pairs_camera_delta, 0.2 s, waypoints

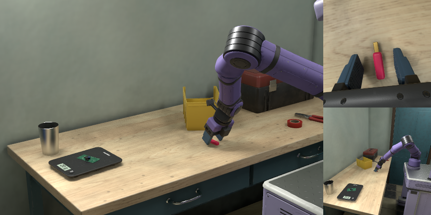R 198 116 2086, -27 70 67, 81 -21 54, 54. Camera 793, -2 -95 -31

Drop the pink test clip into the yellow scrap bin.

position x=+0 y=+0 z=+0 grip=-40
